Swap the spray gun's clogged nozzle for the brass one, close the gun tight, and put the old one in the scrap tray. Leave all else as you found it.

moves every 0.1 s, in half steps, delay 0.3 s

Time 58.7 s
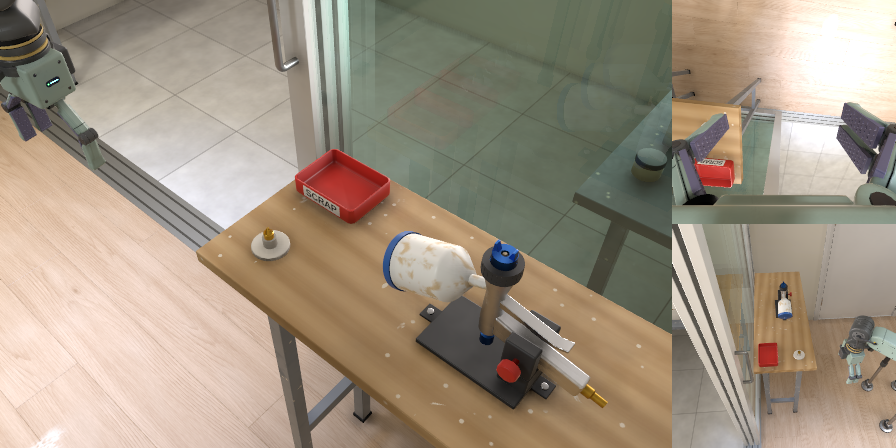C546 R401631416500600500419500559120e318592385

hold
B502498500
B507492500
B514483500
B520474500
B525468499
B529464499
B532462499
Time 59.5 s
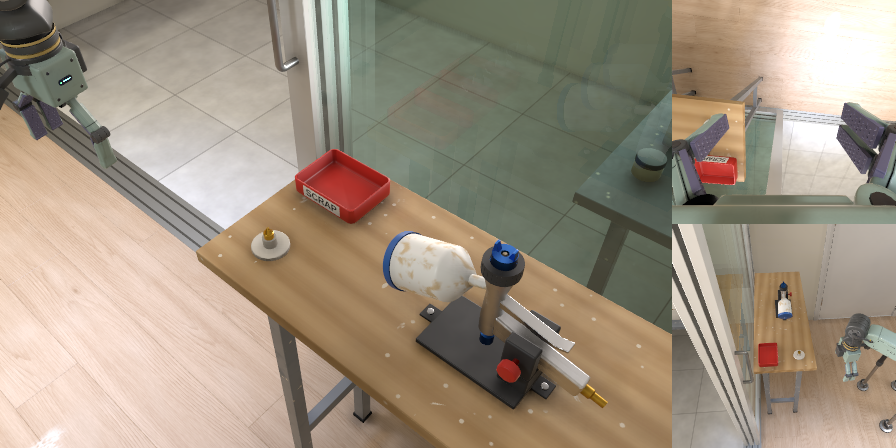C546 R406631417500600500419500559120e323592386

B532461500
B530463500
B527466500
B522473500
B516480500
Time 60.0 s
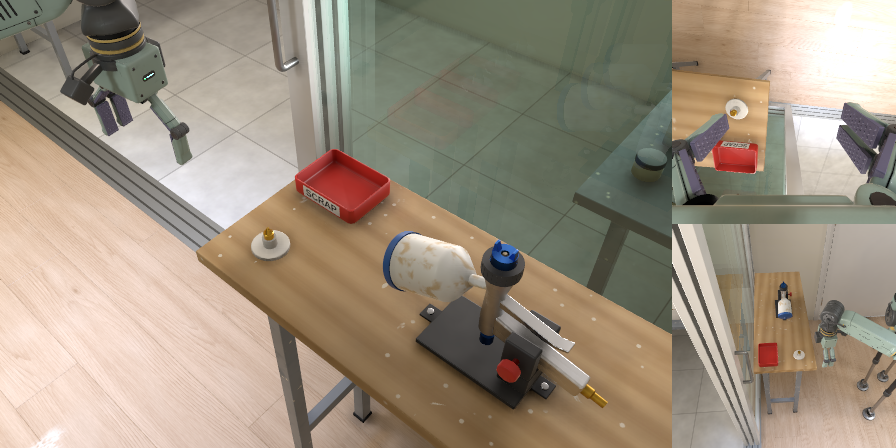C546 R431631418500600500419500559120e347592387

B508489500
hold
hold
hold
hold
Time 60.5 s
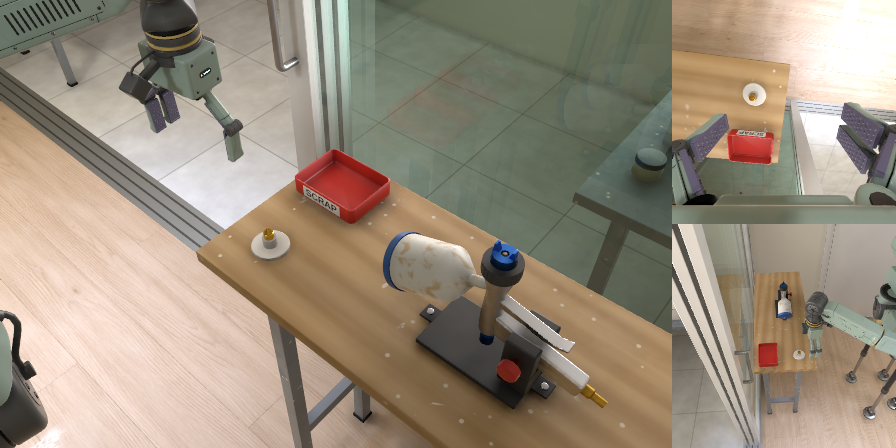C546 R446631419500600500419500559120e363592388

hold
hold
R522498487500508500460
R547496473500516500460
R575494457500524500460
R590492449500528500460
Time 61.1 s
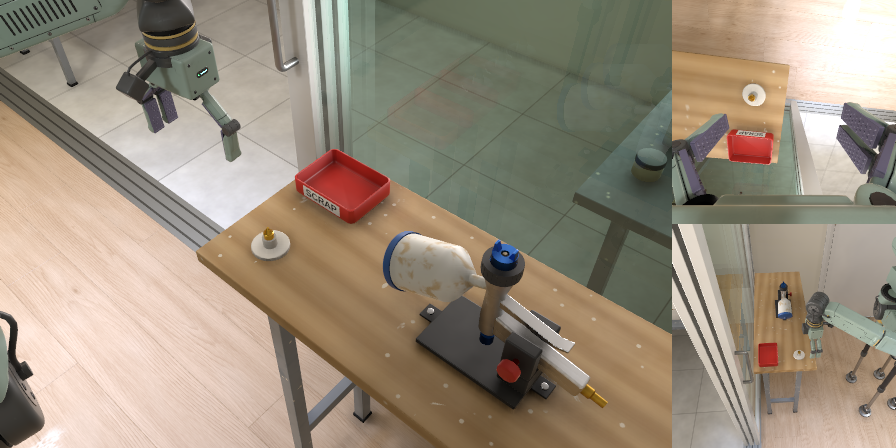C546 R445631418500600500419500559120e363592388

R599492444500530500464
R601492443500532500500e584482527
R603492441500534500500
R601492443500532498500
R601492443500532498500
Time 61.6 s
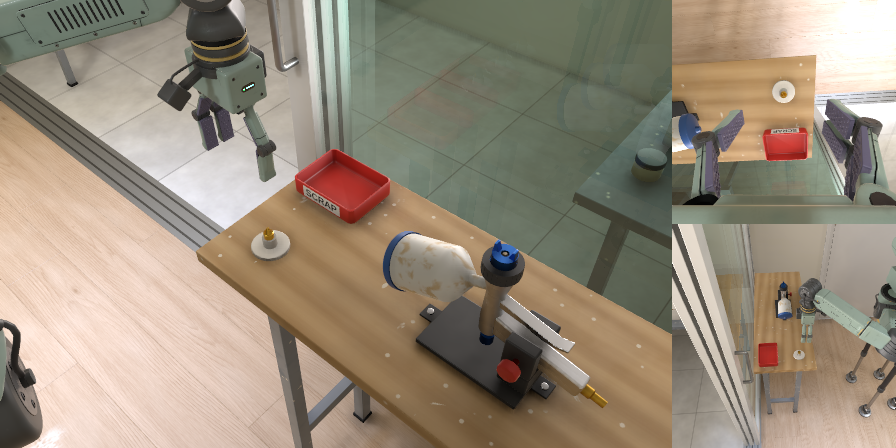C546 R464629408500600500433500574088e377590394

R599492444500532498500
R601490441500532500500e603488502
R601492443500532500500e604490496
R603492441500534498500e608494491
R601492443500532498500e603500486
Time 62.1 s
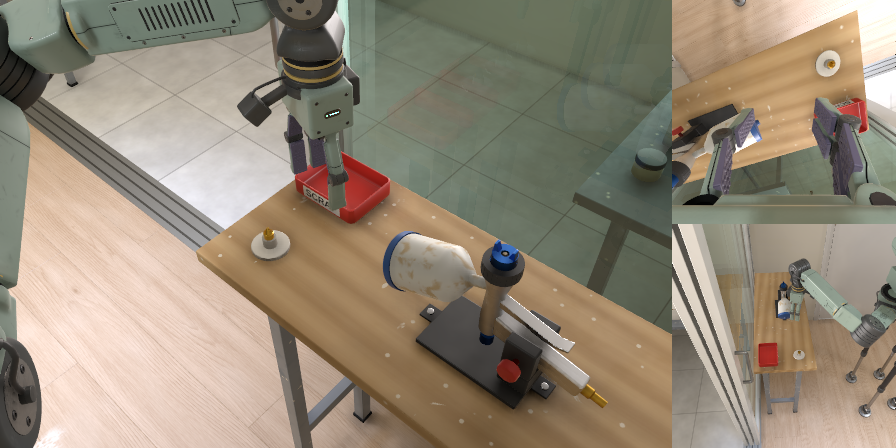C546 R490627392500600500458500591070e403587399

R601492443500532498500e606500477
R601492443500532498500
R599492444500532498500
R590492449502528498500
R571494460502522498500
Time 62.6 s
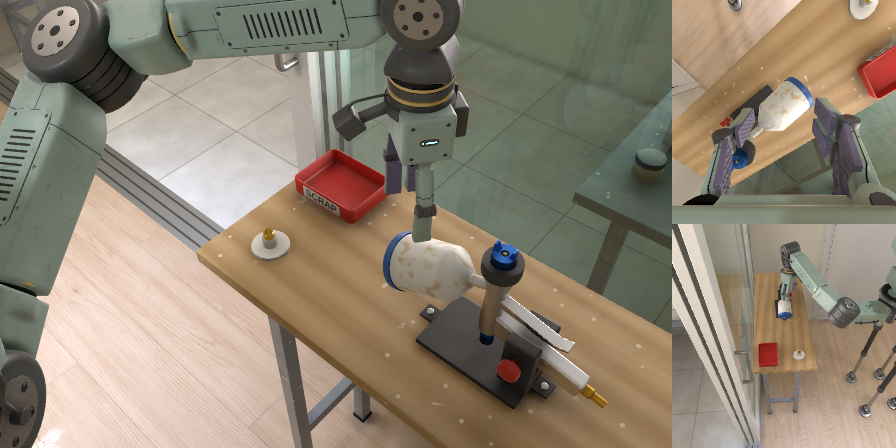C546 R517625377499600500486500599070e431585396

R549496473500516498500
R525498488500508498500
R512500496500504498500
hold
hold
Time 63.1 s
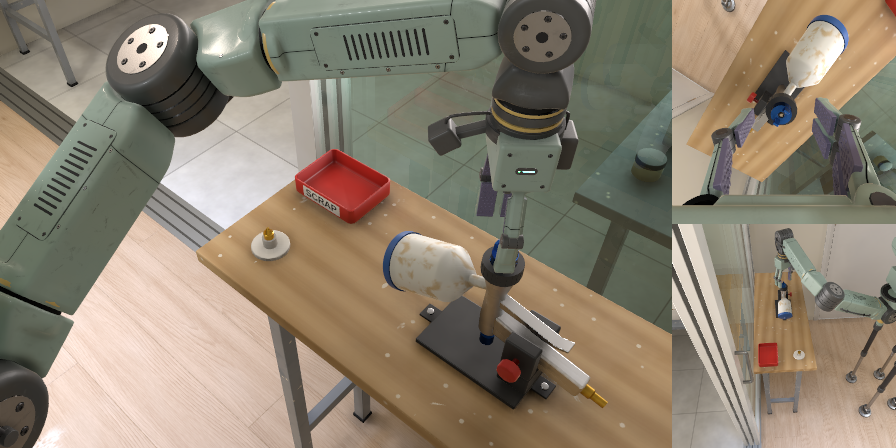C546 R537623365499600500509500600070e453586386

hold
hold
R498516500
R498532500500498500500
R498540500
R500540500500498500500
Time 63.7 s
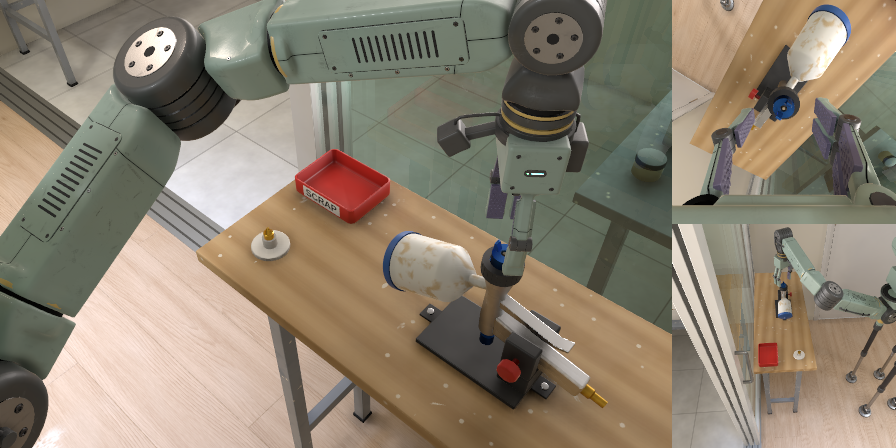C546 R539623365500600500511500599070e454586386

R500530498
R500518500500500500460
R500508500500500500460
R500504500500500500460
R500502500500500500460
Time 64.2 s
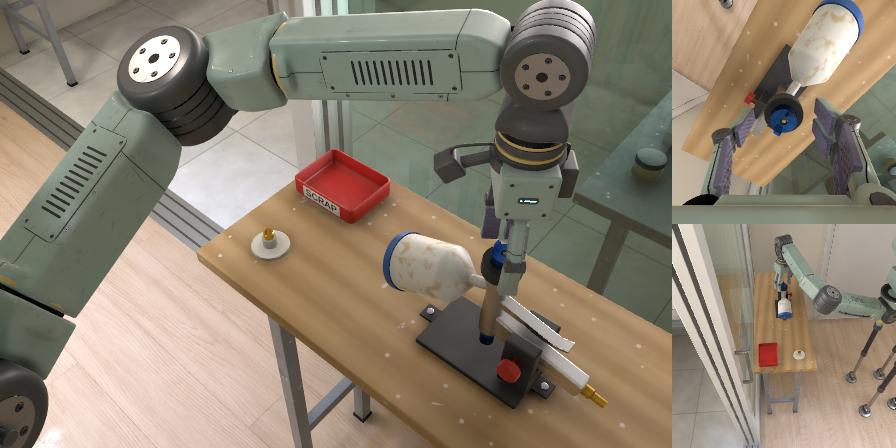C546 R538632364500600500509500600070e453590388

R500502502500500500460
R500500502500500500460
R500500500500500500490
R500500500500500500490
R500500500500500500490
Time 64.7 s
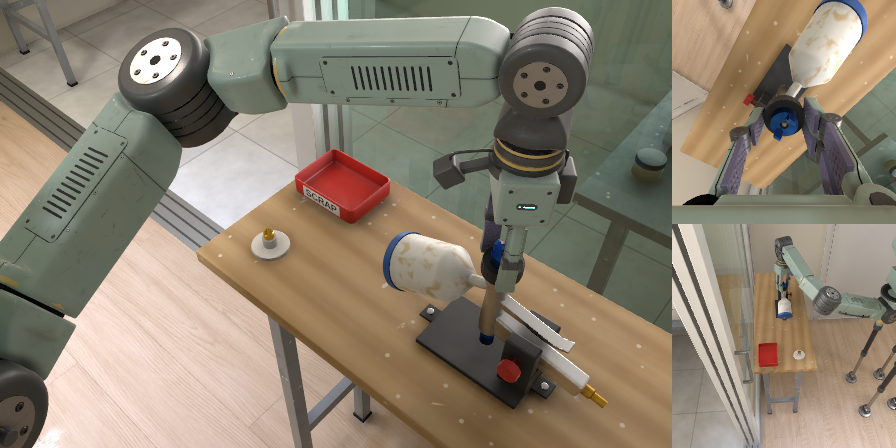C546 R538633364500600500510500600045e453591389

hold
hold
R500500500500450500500
R500500500500400500500e493472491
R500500500500376500500
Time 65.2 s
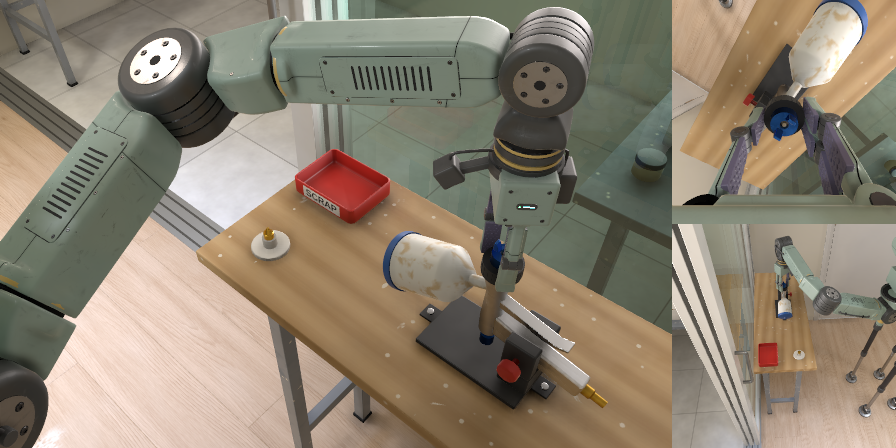C546 R538633364500600500509500600044e453591389

R500500500500376500500e498494498
R500500500500376500500
R500500500500374500500e502502500
R500500500500376500500e500500500
R500500500498372500500e500500500
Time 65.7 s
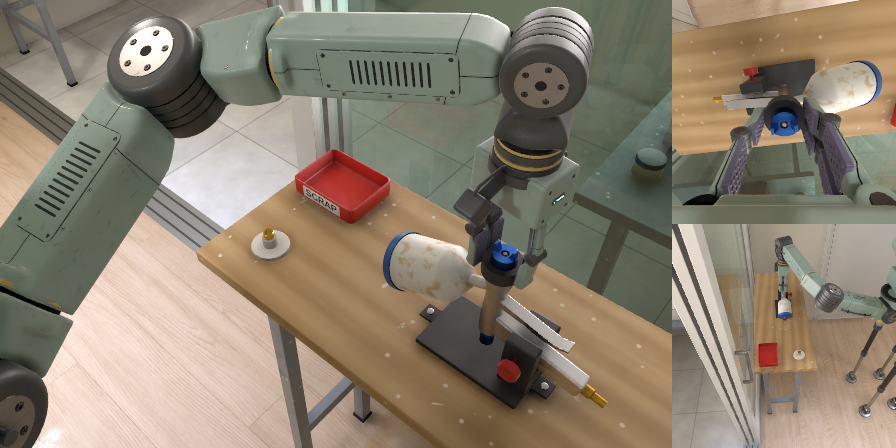C546 R539633364500600500428500569044e452587387

R500500500500374500500e502502500
R500500500500376500500
R500500500500374500500e500500500
R500500500500376500500e500500500
R500500500500376500500e500504502
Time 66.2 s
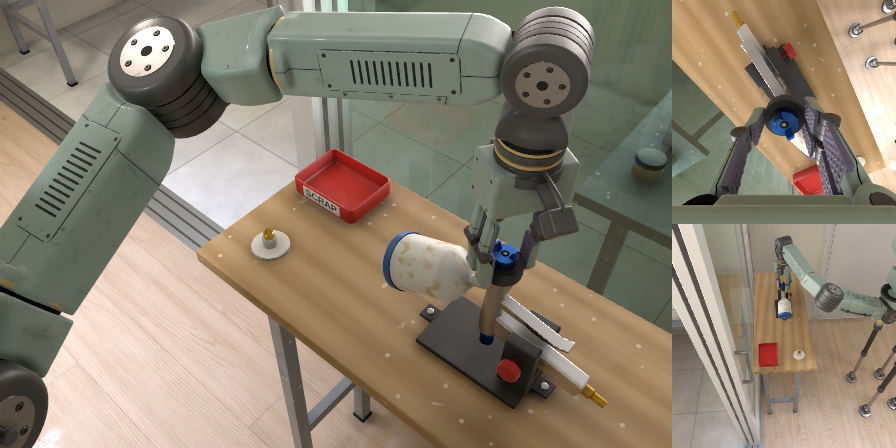C546 R538633365500600500406500465044e452587387

R500500500500376500500e500504502
R500500500500376500500
R500500500500374498500e500504502
R500500500500376500500
R500500500500376500500e500502500
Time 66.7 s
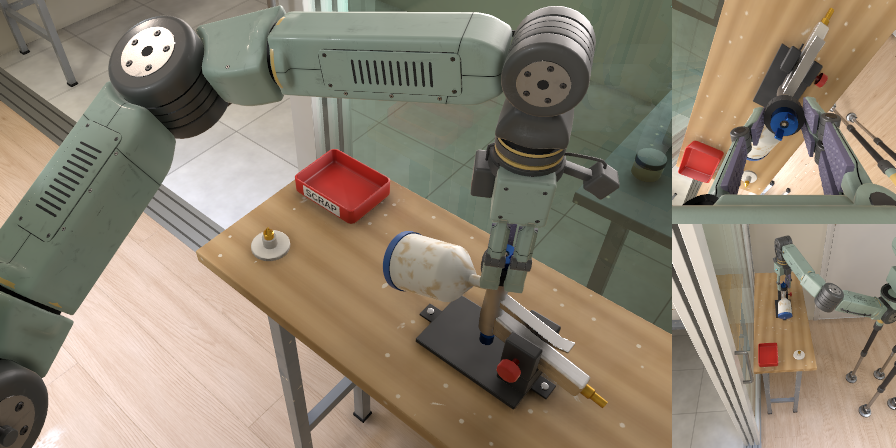C546 R538633365500600500491500400044e452587387

R500500500500374500500e498502502
R500500500500374500500e500498500
R500500500502376500500e500502502
R500500500502374500500
R500500500500376500500e502504502
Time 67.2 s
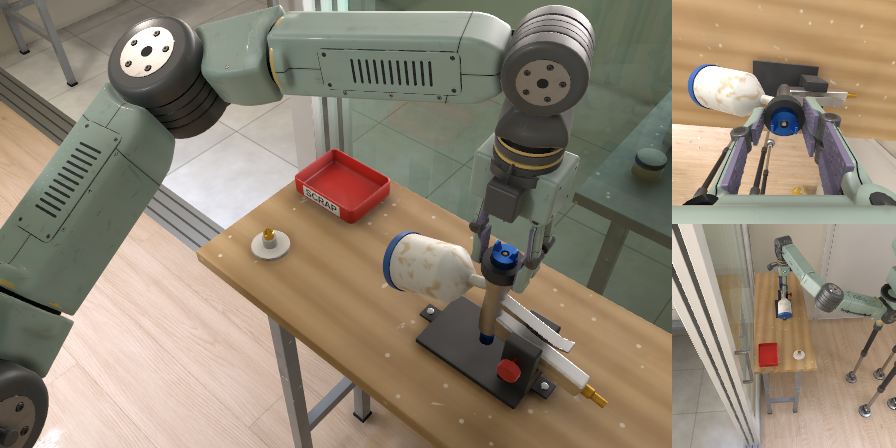C546 R538633364500600500585500448044e452587387

R500500500500372500500
R500500500500374500500e497488494
R500500500500382500511
R500500502500422500500
hold
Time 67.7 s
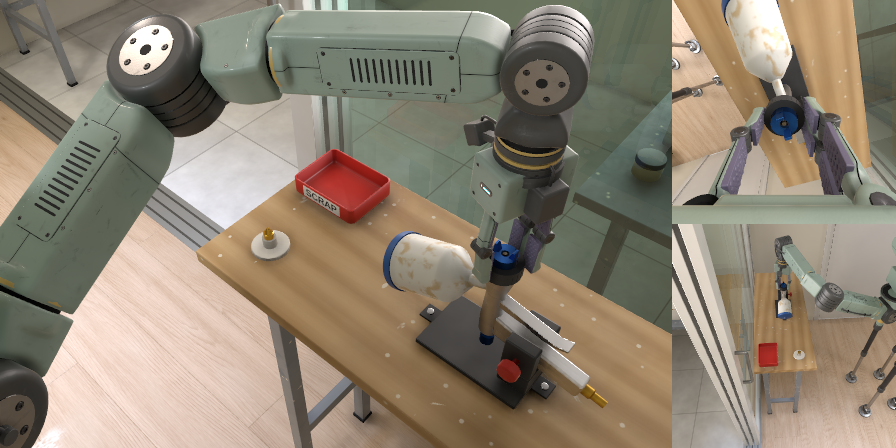C546 R538633364500600500584500554044e452586387

hold
R500500500500508500500
R500500498500550500500
R500500498500596500500
R500500500500622500500
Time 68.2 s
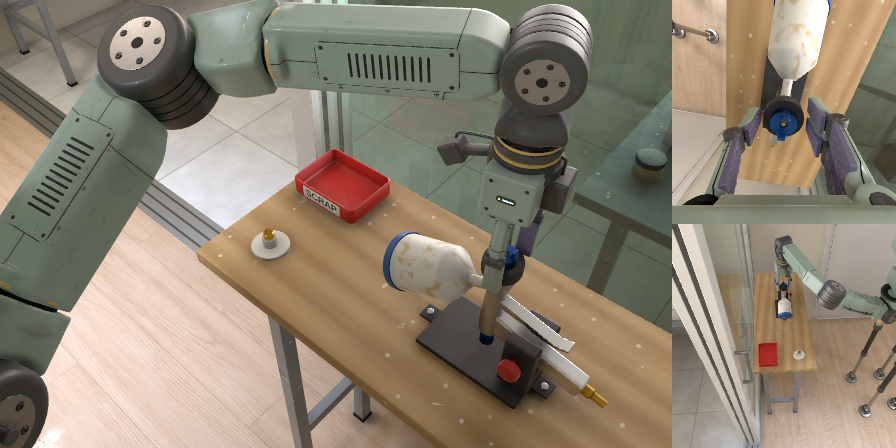C546 R538633365500600500552500585055e451583386

R500500502500624500500
R500500500500624500500
R500500498500624500500
R500500500502624500500
R500500500502624500500
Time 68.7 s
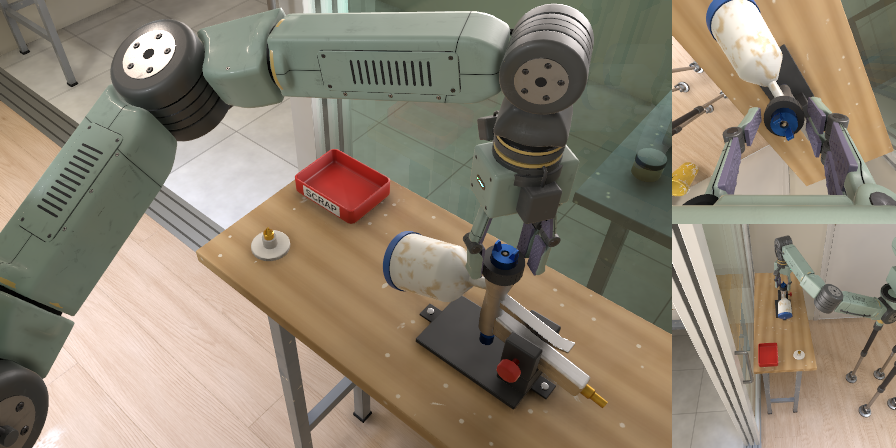C546 R538633365500600499599500513055e452588388

R502500500500624500500e511526505
R500502500500626500500
R500502500500624500500
R500500500500626500500e500502500
R502498500500624500500
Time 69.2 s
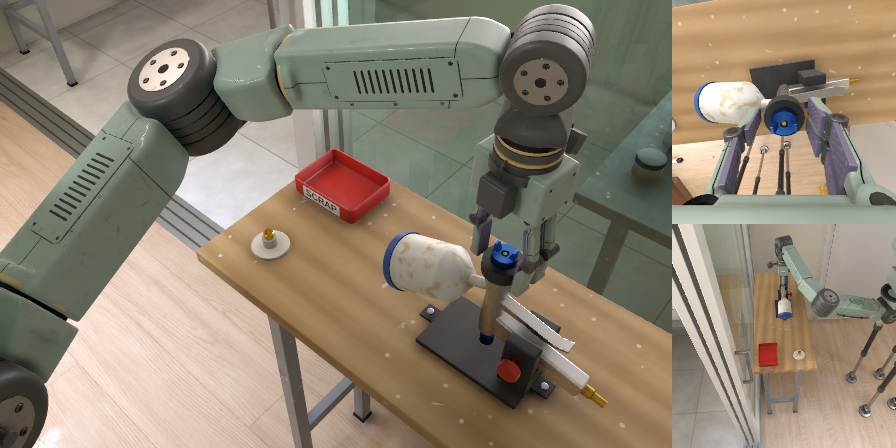C546 R538633364500600500555500417055e455594389

R500500500500622500500
R500500500500624500500e500500500
R500500500500624500500e496488499
R500500500500624500500
R500500500500624500500
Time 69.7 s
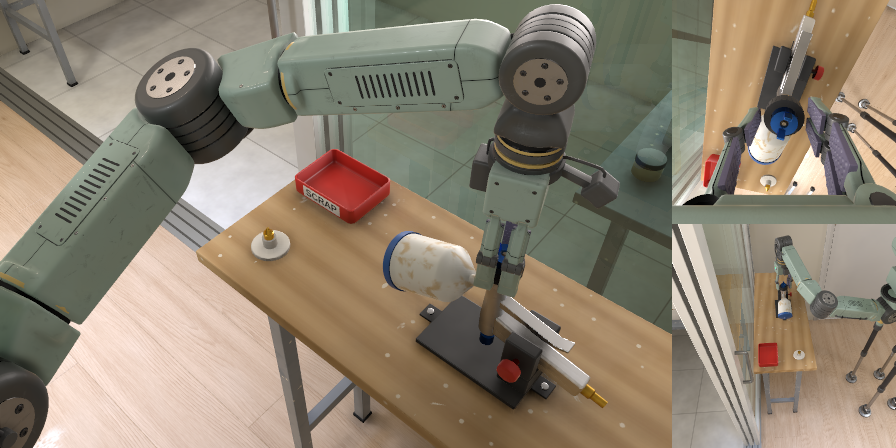C546 R538633364500600500450500414055e456597390

R500502500500626500500e498496500
R500500500500624500500
R500498500500624500500
R500500500500624500500e500500500
R500502500500626500500e496490499
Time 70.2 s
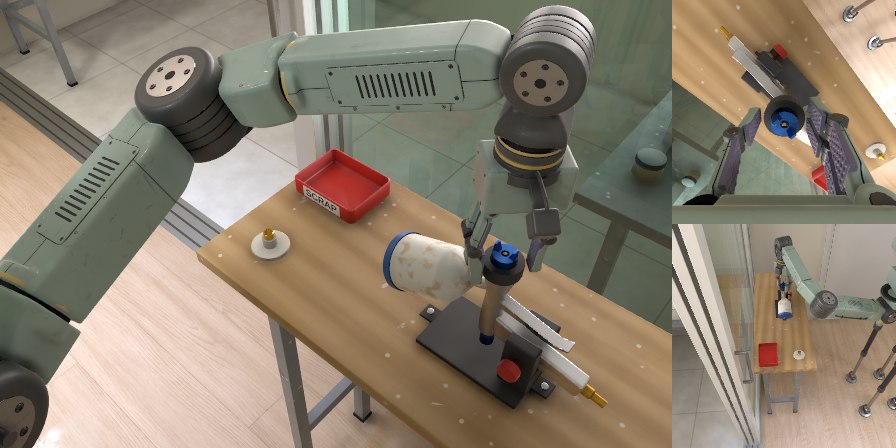C546 R538633365500600500400500508055e455597390

R498500500500626500500
R500500500500626500500
R502500500500616500460
R500500500500576500460
R500498500500532500460
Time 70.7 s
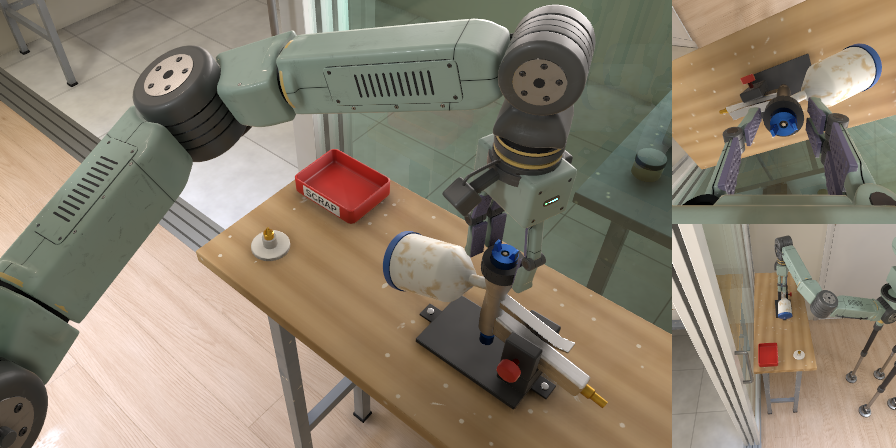C546 R538633364500600500464500593055e455597390

R500500500500508500460
R500500500500500500490
R500500500500500500490
R500500500500500500490
hold
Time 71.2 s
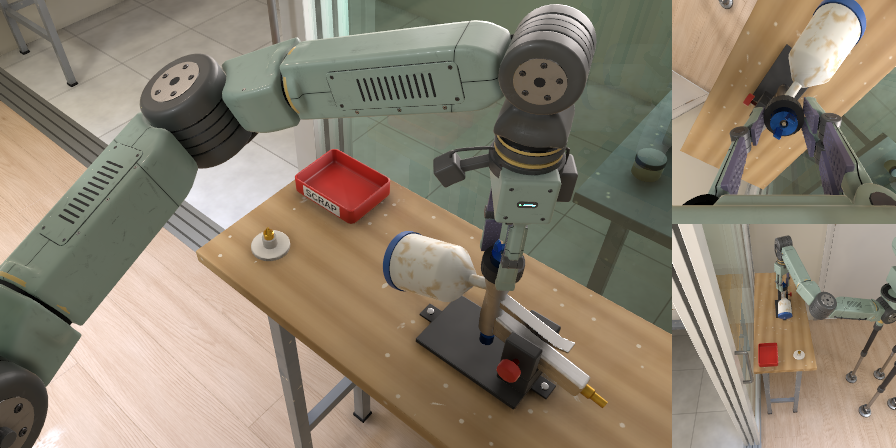C546 R538633364500600500509500600044e456599390

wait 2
R500500500500450500500
R500500500500400500500
R500500500500376500500
R500500500500376500500
R500500500500376500500
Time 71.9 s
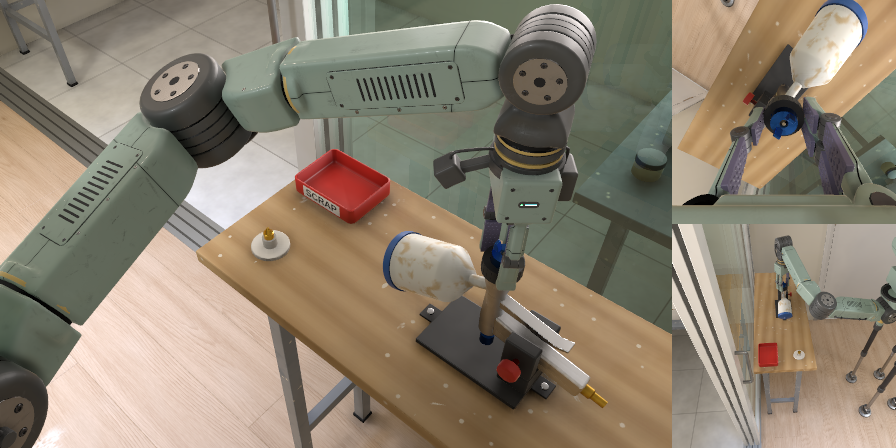C546 R538633364500600500497500600044e456599390

R500500500500378500500
R500500500500376500500
R500500500500374500500
R500500500500376500500
R500500500500374500500
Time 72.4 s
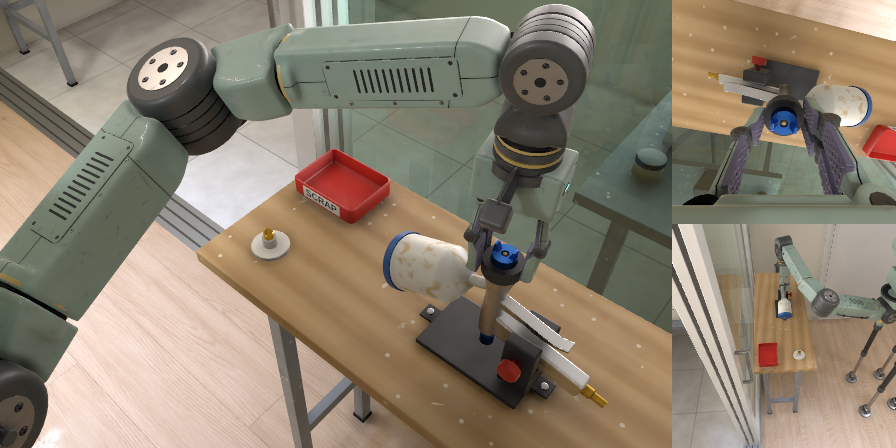C546 R538632365500600500409500542044e454593389

R500500500500376500500
R500500500500372500500e497490496
R500500500500374500500
R500500500500378500500e500498498
R500500500500376500500e500502500
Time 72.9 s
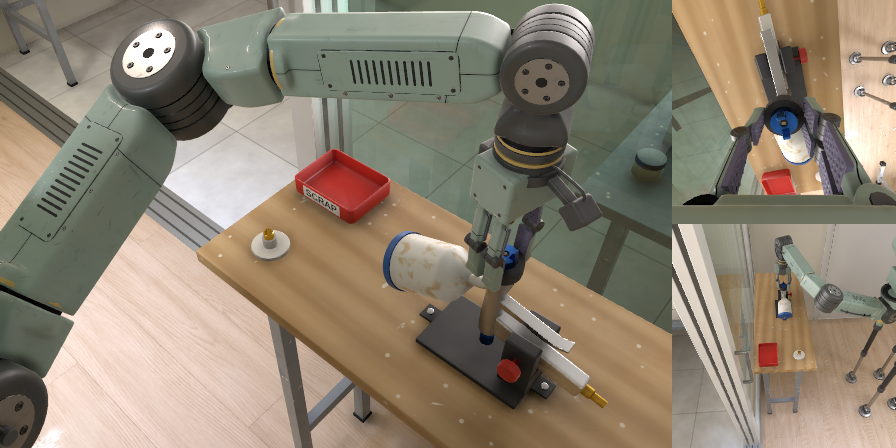C546 R538632364500600500423500437044e452587387

R500500500500374500500e500500500
R500500500500376500500e500502502
R500500500500376500500
R500500500500372500500e502506502
R500500500500374500500
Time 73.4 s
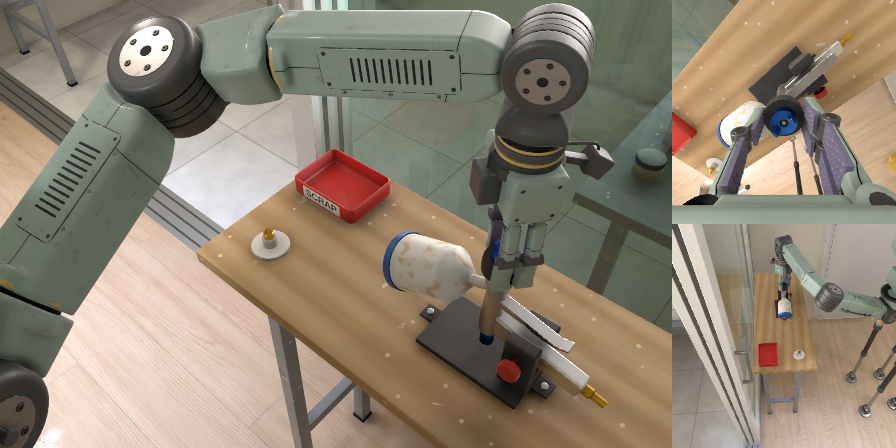C546 R538632364500600500524500403044e452586387

R500500500500376500500e500500500
R500500500500374500500e500502502
R500500500500376500500
R500500500500374500500e500500500
R500500500500376500500e500502500
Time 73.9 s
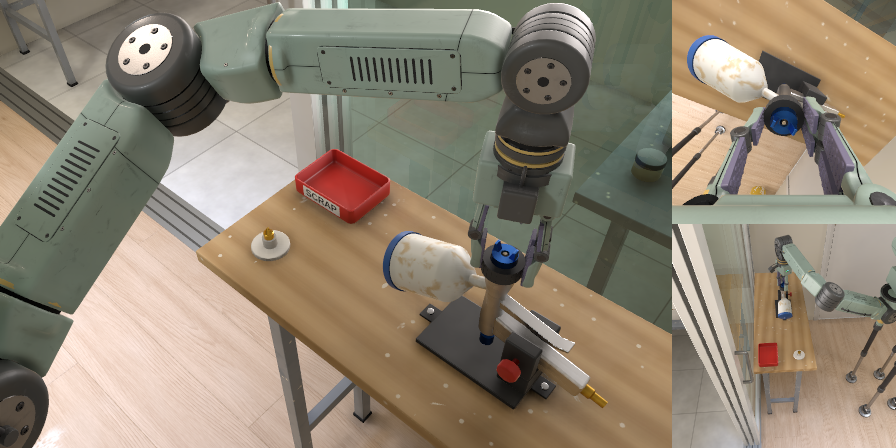C546 R538632364500600500598500480044e452586387

R500500500500384500511
R500500500500426500500
R500500500500472500500
hold
R500500500500508500500
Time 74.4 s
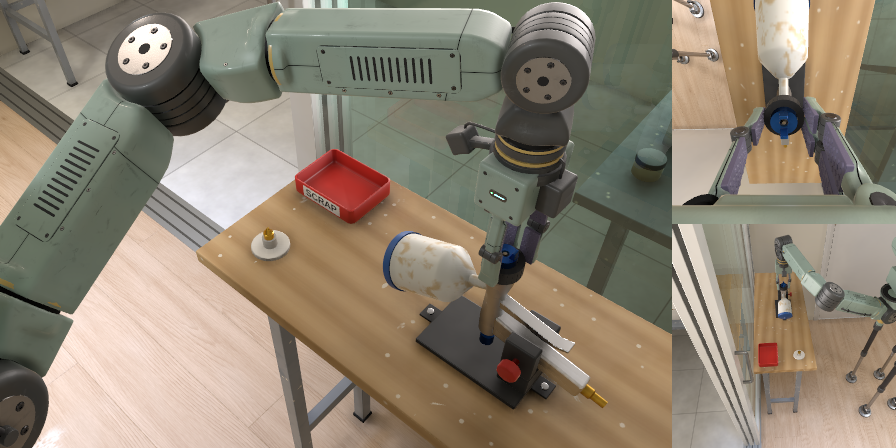C546 R538632364500600500562500578045e452585386

R500500500500550500500
R500500500500594500500
R500500500500620500500
R500500500500622500500
R500500500500624500500
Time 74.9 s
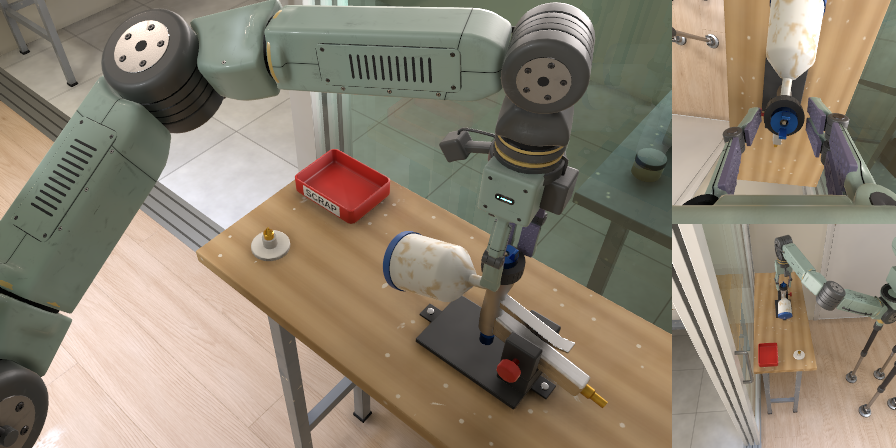C546 R538632364500600500563500578055e452585386

R500500500500624500500
R500500500500624500500
R500500500500622500500e509528507
R500502500500626500500
R500502500500626500500
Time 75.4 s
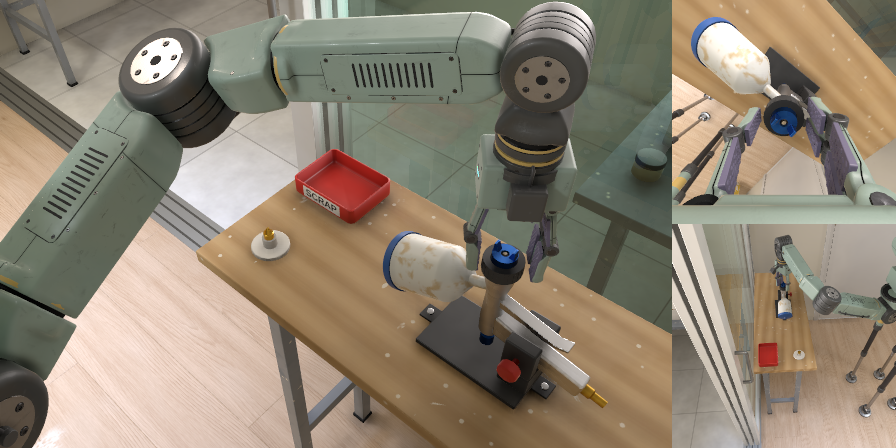C546 R538632364500600500598500479055e454591389

R500500500502622500500e500500500
R500498498500624500500
R500500500500626500500
R502502500500626500500e500504500
R500502502500624500500e494490499
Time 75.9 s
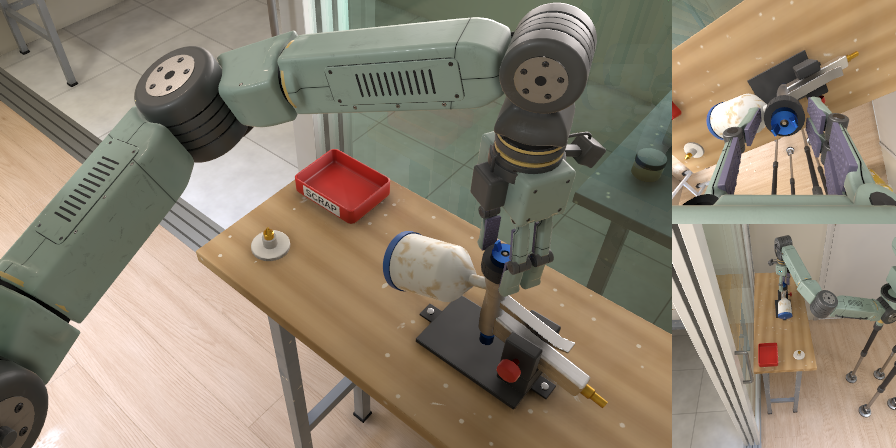C546 R538632364500600500525500403055e455596390

R500498500500626500500
R500498500500626500500
R500500500500622500500e500492498
R500502500500622500500
R500498500500624500500
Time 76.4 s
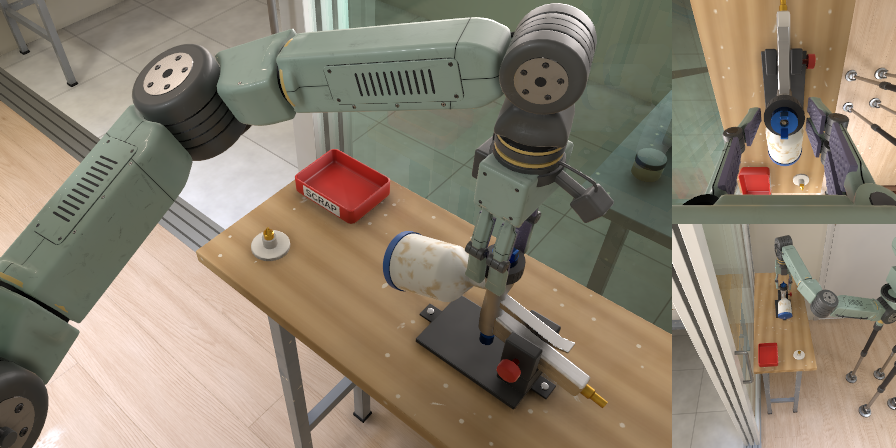C546 R538632365500600500423500436055e455596390

R500500500500624500500e502502500
R500502500500624500500e496490499
R498500500500624500500
R500498500500622500500
R502500500500626500500
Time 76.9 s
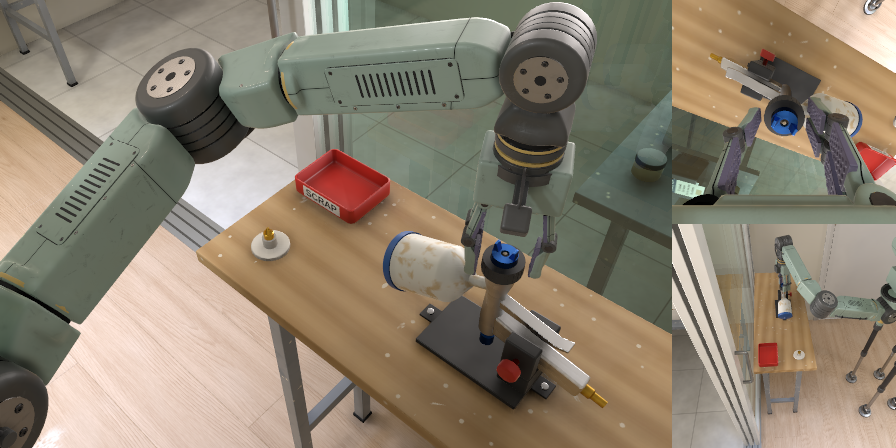C546 R539632364500600500408500540055e456597390

R500502500500618500460e504508501
R500500500500576500460
R500500500500532500460
R500500500500508500460
R500500500500502500490
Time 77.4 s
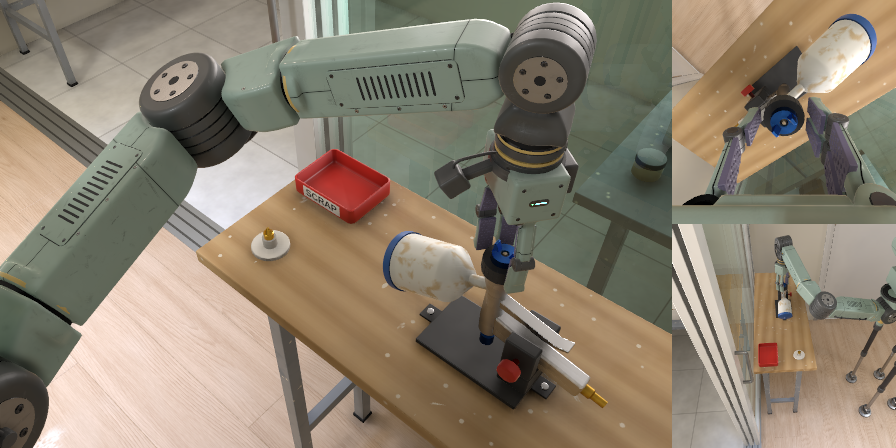C546 R538632364500600500495500600054e456599390

R500500500500500500490
R500500500500500500490
hold
hold
hold
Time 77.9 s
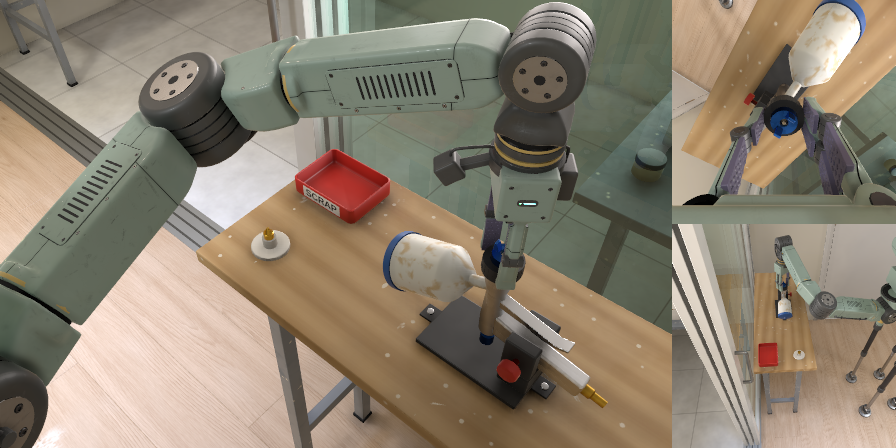C546 R538632364500600500510500600044e456599390

R500500500500450500500
R500500500500400500500e492478497
R500500500500376500500
R500500500500374502500
R500500500500374502500
R500500500500374500500
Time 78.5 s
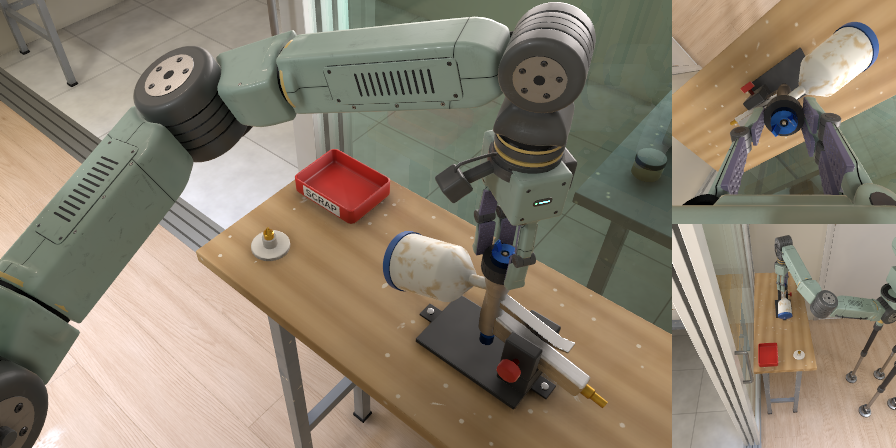C546 R538632364500600500465500594044e455597390

R500500500502374500500
R500500500500374500500
R500500500500376500500
R500500500500376500500
R500500500500376500500e497490496
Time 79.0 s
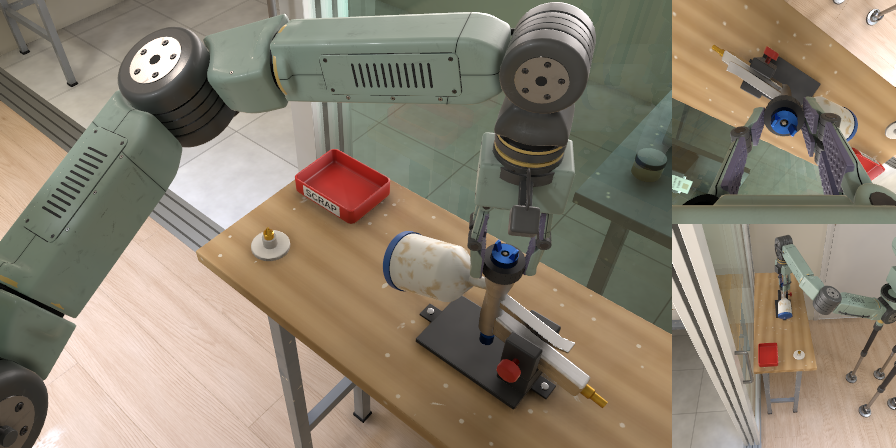C546 R538632364500600500400500509044e453590388

R500500500500374500500
R500500500500374500500e500504502
R500500500500376500500
R500500500500376500500e500504502
R500500500500374500500e500506502
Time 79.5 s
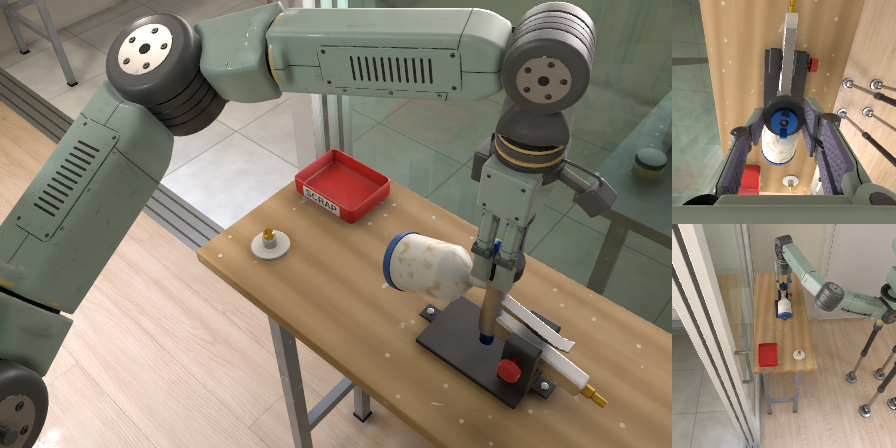C546 R538632364500600500449500414044e452586387

R500500500500378500500
R500500500500376500500e498500500
R500500500500372500500e498500500
R500500500500376500500e500504502
R500500500500374500500e500502500
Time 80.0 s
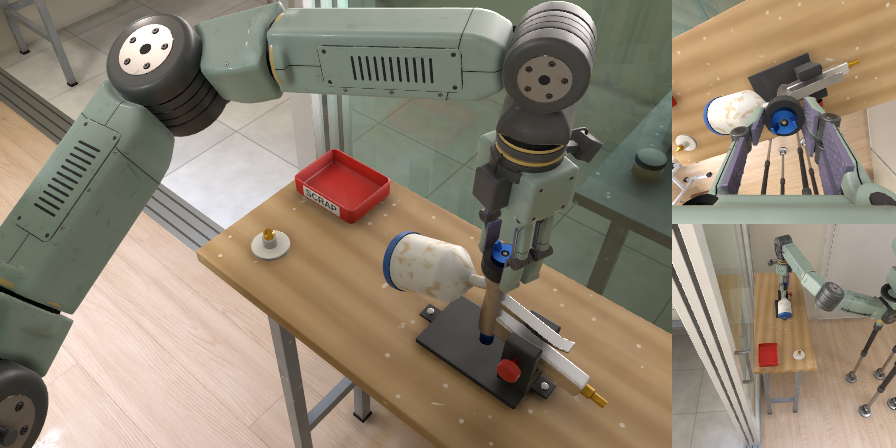C546 R538632365500600500555500416044e452586387

R500500500500376500500e498500500
R500500500500374500500e500502502
R500500500500374500500
R500500500500374500500
R500500500500384500511e496476488
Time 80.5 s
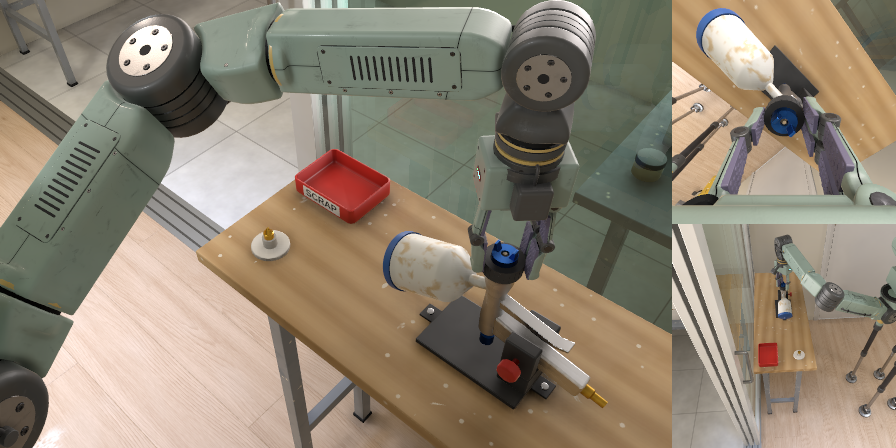C546 R538632364500600500599500512044e452586387

R500500500500424500500
R500500500500470500500
hold
R500500500500508500500
R500500500500550500500
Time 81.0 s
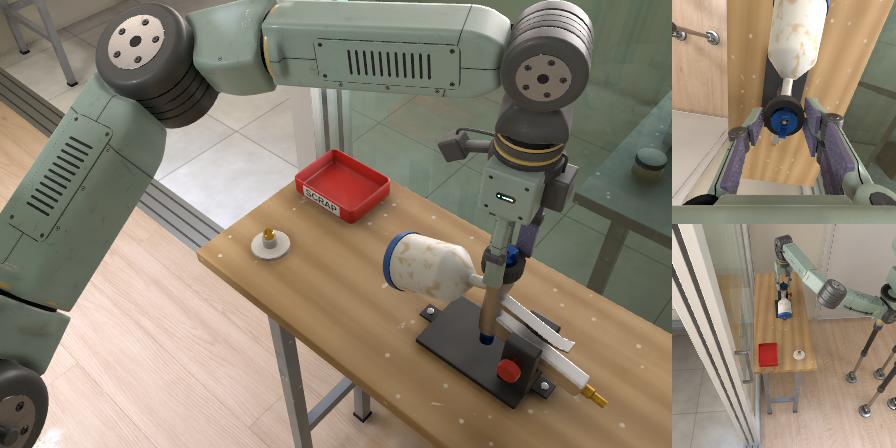C546 R538632364500600499552500585051e451582385

R500500500502596500500
R500500500502620500500
R500500500500626500500
R500500500500624502500
R502500500500622500500
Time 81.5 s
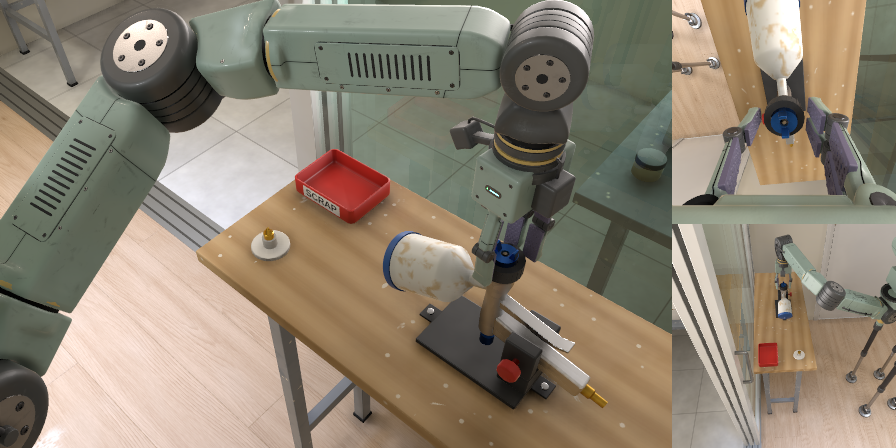C546 R538632364500600500584500555055e451584386

R502502500500624500500
R500500500500626500500
R500500500500624500500e509528507
R500500498500622500500
R500502500500622500500
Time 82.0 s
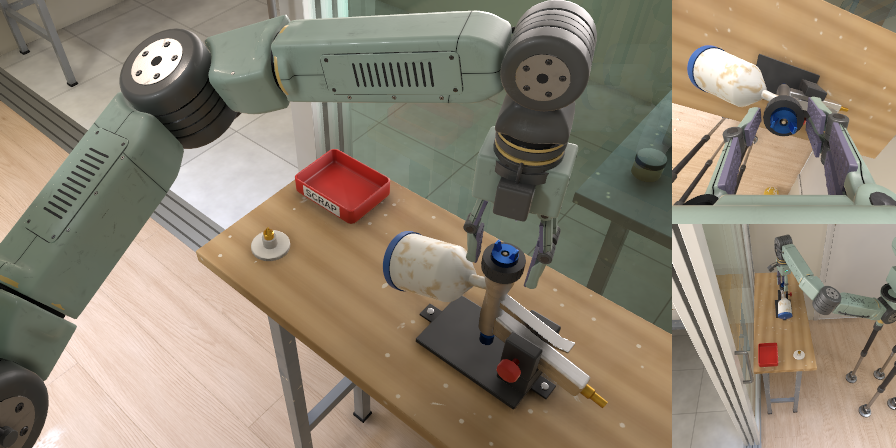C546 R538632365500600500586500449055e454591388

R500500500500616500460
R500500500500578500460e500500500
R500500500500524500460
R500500500500458500460
R500498500500406500490
